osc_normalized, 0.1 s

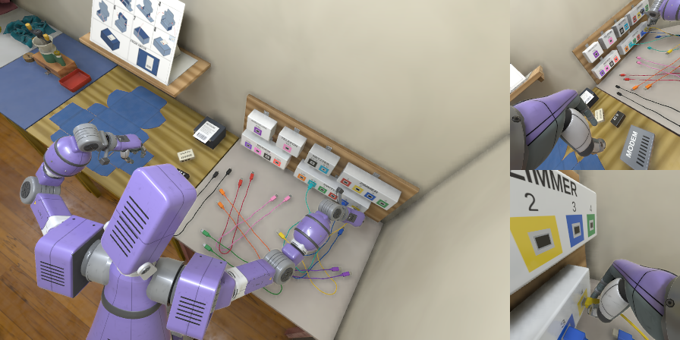R 587 -679 99, 55 -19 -82, -23 -97 7, 3, tips 13 33 124, 16 58 126, 7 45 63, -10 44 55. L 457 219 264, 0 -1 -100, -82 57 -1, 15, tips 15 -25 124, 15 -68 125, 6 -43 75, -10 -40 67. Base. Camera -32 -281 1251, 51 5 -86, 27 -96 10

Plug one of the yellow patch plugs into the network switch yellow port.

[0.000, 0.000, 0.000, 0.000, 0.000, 0.000, 1.00, 0.000, 0.000, 0.000, -0.001, 0.004, 0.007, 0.000, 0.000, 0.000, 0.000, 0.000, 0.000, 0.000, 0.000, 0.000, 0.000, 0.000, 0.000, 0.67, 0.000, 0.000, 0.000, 0.000, 0.000, 0.000, 0.000, 0.000, 0.000, 0.000, 0.000, 0.000, 0.000, 0.000, 0.000]
